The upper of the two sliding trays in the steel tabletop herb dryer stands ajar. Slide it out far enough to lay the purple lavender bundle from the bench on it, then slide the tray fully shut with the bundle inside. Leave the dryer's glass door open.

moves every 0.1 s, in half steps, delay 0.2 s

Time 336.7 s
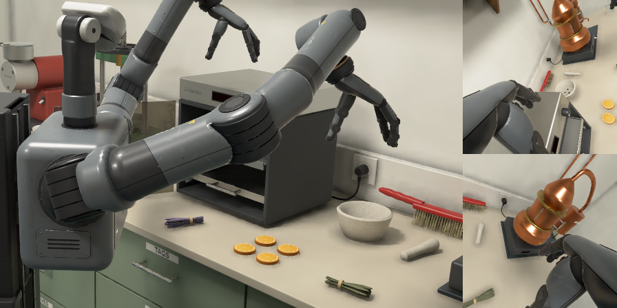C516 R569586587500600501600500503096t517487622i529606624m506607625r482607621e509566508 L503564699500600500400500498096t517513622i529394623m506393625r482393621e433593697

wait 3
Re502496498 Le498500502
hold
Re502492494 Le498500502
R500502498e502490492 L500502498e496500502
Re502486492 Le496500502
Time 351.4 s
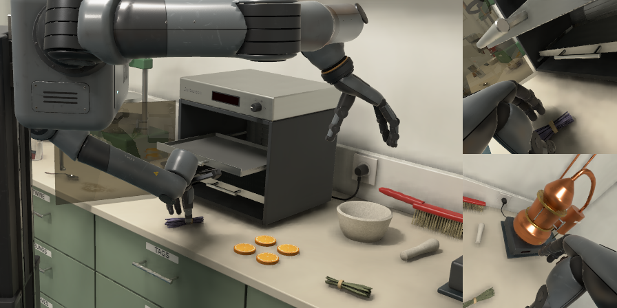C516 R570586587501600501600499503096t517487622i529606623m506607625r482607621e515527501 L475673686510598517531513406040t517482623i526426625m506426625r485425621e396597640

L500508500t500496500i500505500m500505500r500505500
Lt500496500i500505500m500505500r500505500
Lt500496500i500505500m500505500r500505500
Lt500496500i500505500m500505500r500505500
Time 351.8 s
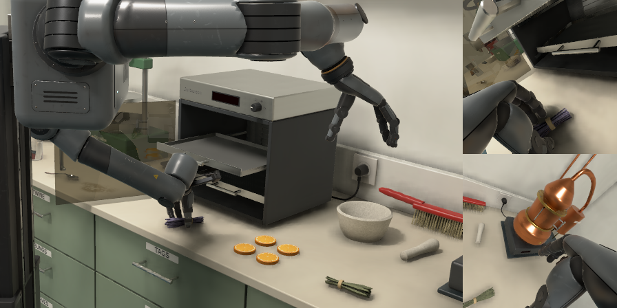C516 R569586587500600501600500503096t517487622i529606623m506607625r482607621e515527501 L475675686510598516531512406029t517478623i525432625m506432625r486432621e397597640

L500498500t500496500i500503500m500505500r500505500
L498482498500502500500t500499500i500501500m500501500r501506500
L496464494t501493499i500504499m500501499
L491446481504506500500t501486497i499507498m500502498r500502499
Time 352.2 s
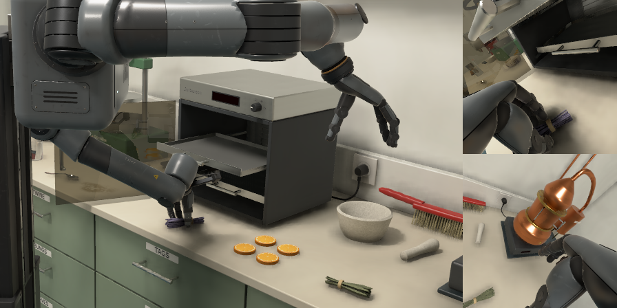C516 R569586587500600501600500503096t517487622i529606623m506607625r482607621e515527501 L475674686510598516531512406023t517476624i525436625m506437625r486437621e396597640

L484434467506512500500t501482495i499509497m500504498r500503499e458474498
L484424457508520502500e452464503
L489416453508524502500t501483496i499510497m500505499r500502499e452460505
L500410460508528500500r500503499e457460512
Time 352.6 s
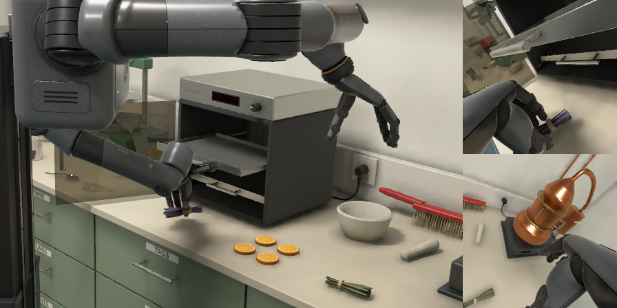C516 R570586587500600501600500503096t517487622i529606623m506607625r482607621e515527501 L473662681511598518524515404021t517474624i525436625m506437624r486439621e388591639

L512410473508530500500e467462520
L523408487508530500500r500502499e478466531
L530410500506530500500e488472537
L541416516504530500500e498478544
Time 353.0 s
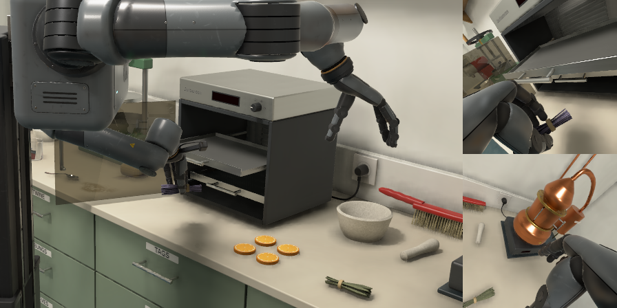C516 R569586587500600501600499503096t517487622i529606623m506607625r482607621e515527501 L475640673515597521500521402021t517475624i525437625m506438625r486439621e380583643

L548428531502528500500e509484549
L554446541502526498500
L551466547502524498500
L544482542502518498500
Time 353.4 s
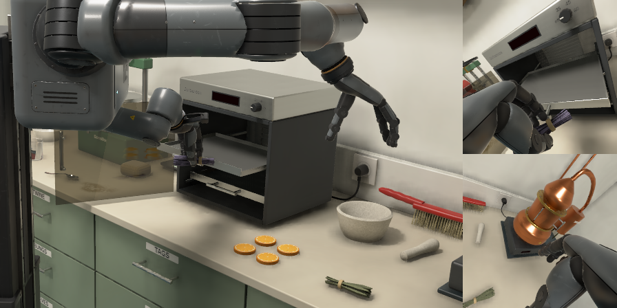C516 R569586587501600501600499503096t517487622i529606623m506607625r482607621e515527501 L484626678518596519482523404021t517475624i525437625m506438625r486439621e382580653

L530494532502512500500
L515498517
hold
L498500500500500498500
